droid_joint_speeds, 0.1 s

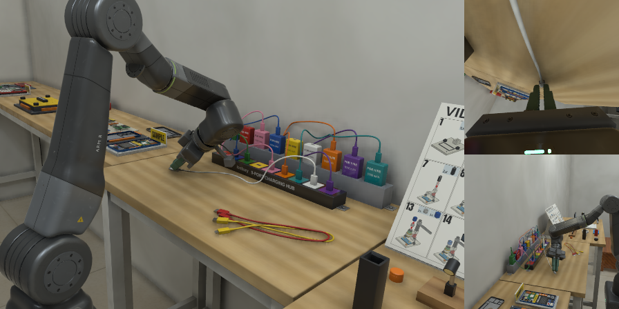R joints -11 27 84 50 76 48, 484 208 25, -13 74 -67, -83 -45 -34, 8. Torso joints 226. Base. Camera -130 -672 385, 65 70 -29, 74 -67 4

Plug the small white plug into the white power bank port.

[-0.10, 0.15, -0.29, -0.27, 0.34, 0.62, 0.96, 0.000, 0.000, 0.000, 0.00]
